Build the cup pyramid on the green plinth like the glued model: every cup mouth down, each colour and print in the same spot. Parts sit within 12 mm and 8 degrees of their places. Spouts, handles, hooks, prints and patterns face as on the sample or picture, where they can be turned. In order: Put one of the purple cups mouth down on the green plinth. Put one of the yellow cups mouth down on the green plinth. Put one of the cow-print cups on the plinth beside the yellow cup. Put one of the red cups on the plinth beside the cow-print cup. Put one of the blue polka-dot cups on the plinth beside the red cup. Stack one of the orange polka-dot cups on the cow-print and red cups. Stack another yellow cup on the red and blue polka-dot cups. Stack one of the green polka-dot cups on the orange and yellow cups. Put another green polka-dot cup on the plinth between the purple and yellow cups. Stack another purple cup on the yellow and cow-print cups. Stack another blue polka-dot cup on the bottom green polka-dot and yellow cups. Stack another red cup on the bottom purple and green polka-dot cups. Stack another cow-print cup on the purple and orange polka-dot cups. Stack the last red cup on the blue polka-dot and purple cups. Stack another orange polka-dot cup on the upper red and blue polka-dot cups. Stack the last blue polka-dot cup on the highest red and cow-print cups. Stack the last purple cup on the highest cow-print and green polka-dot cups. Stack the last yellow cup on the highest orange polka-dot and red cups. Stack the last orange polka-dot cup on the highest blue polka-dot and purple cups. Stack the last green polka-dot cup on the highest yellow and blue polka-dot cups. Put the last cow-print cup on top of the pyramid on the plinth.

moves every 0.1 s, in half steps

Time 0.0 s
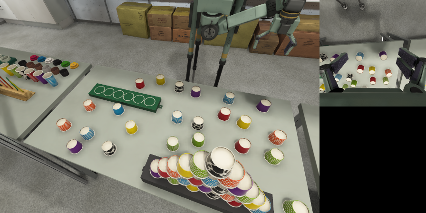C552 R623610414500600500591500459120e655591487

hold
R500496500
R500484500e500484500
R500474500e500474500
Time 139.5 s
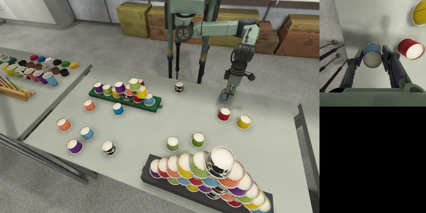C552 R583658393500600500466500406050e618612474

R421470517e491480482
R410470519e486474475
R405472521500500500500e484476472
R399470521e479474463
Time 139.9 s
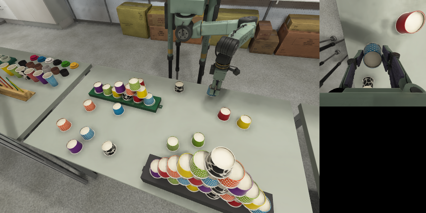C552 R565652396501600500466500406050e615607469

R394468521e475472458
R394470521e468470452
R389468523e462468448
R389468525e460470447
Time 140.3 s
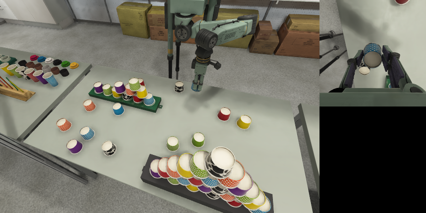C552 R543646401501600500466500406050e609601460

R389470525e452468446
R389470523e445464444
R389470523e438464443
R389470523e435464446
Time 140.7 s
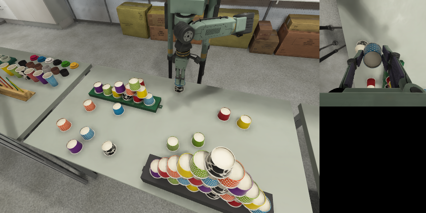C552 R517638406501600500466500406050e598593448

R389470523e429464447
R389472523e424464451
R387472524e418470451
R390476522e414500442
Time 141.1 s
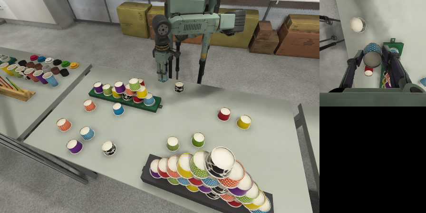C552 R494633411501600500466500406050e582586438

R389476523
R386478522
R387478519
R385480520e393502463
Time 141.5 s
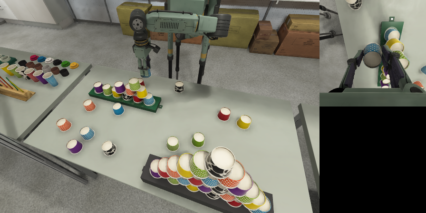C552 R474628415501600500466500406050e561584427

R386486517e390508468
R385490514e390502479
R390494510e395494490
R392500509e398496498
